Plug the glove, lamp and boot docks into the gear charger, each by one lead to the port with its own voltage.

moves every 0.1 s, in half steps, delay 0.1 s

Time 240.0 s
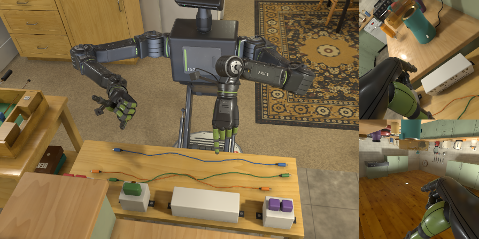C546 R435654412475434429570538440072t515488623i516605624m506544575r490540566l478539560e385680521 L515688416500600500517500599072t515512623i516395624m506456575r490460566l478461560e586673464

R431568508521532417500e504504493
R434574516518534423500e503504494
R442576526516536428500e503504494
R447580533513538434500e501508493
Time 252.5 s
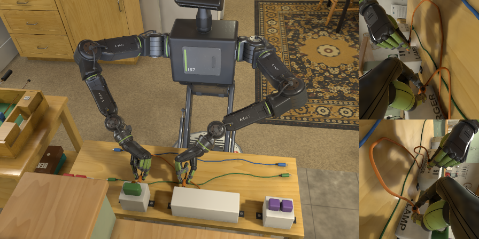C546 R444746418491571430599496484002t513535625i516559626m507545564r490543557l478541552e396668510 L485747414489571431599503489002t512465625i516441626m507455564r490457557l479459552e584686462

R498500490 L504502487
R501498490 L501498490
R501498490 L500498492
R498496493t500509497m500500501l501500500 L501498493
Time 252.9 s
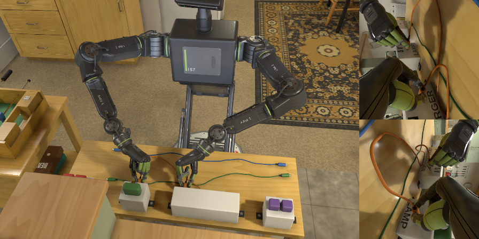C546 R444747415492571430599496484002t514535625i516559626m507545564r490543557l478541552e397669508 L486748411490571431599503489002t513465625i516441626m507455564r490457557l479459552e583687462

R498496493t500510497i502491497 L503498494
Rt500512496i502489496m500500499r500500499 Lt502490497i502510497
Rt500513496i502487495l500501499 Lt502488496i502511496r500500499
R500498497t500515495i502486495 Lt502487495i502513495m500500499l500499499
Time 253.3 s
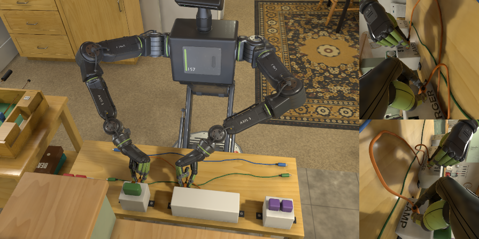C546 R444746415492571430599496484002t514535624i516558626m507545564r490543557l478541552e398669507 L486748411490571431599503489002t513465625i516441626m507455564r490457557l479459552e582686462

Rt500516494i502485494 Lt502485495i502514495
Rt501520493i503482493 L503498497t502481493i503518493
R500498494t502528488i504474488 L503498494t504472489i505526488
R498498490i505473487 L504498490t504471488i505527487
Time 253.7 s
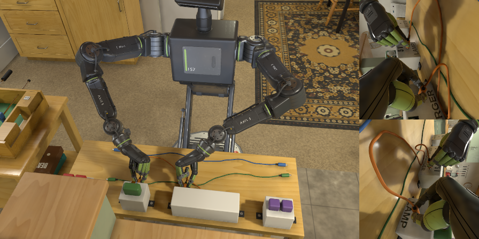C546 R444746415492571430599496484001t514535624i516558625m507545563r490543556l478542551e398669507 L486748410490571431599503489001t513464624i517442626m507455563r490457556l478458551e582686462

R498498487t502529487 L502498486
R499498483t503528487 L505498480i506528487
R496498480 L506500478
R494498476 L506500476
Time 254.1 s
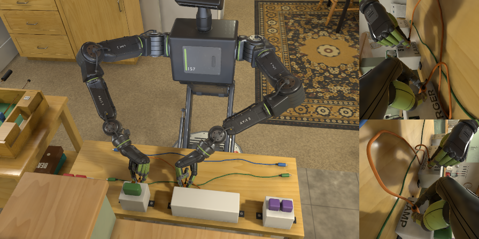C546 R443746414492571430599496485000t514536624i517558626m507545563r490543556l478542551e399669506 L485747409489571431599504488000t515464624i516442625m507455563r490457556l478458551e581685461

L506500476
R495500482499502501500
R496500486 Lt501472488
L508500485
